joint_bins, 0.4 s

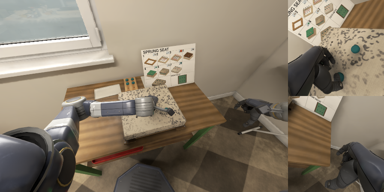R joints 90 73 -77 107 71 -70 9, 446 -392 166, 0 1 -100, 100 7 0, 54, tips 15 0 124, 15 94 125, 6 44 75, -10 41 66, -21 39 59. L joints 28 60 -91 113 23 -89 72, 446 29 88, 5 -1 -100, -99 10 -5, 17, tips 16 -25 104, 17 -70 108, 6 -44 74, -10 -40 66, -22 -39 59. Torso joints 515. Base. Head 11 50. Camera 106 14 612, 63 13 -76, 19 -98 0

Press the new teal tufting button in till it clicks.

127 129 129 127 129 127 128 144 128 128 128 128 128 128 128 128 128 128 128 128 128 128 128 129 128 123 125 127 133 131 53 129 129 129 128 127 127 128 128 128 128 128 128 128 128 128 126 128 128 128 128 128
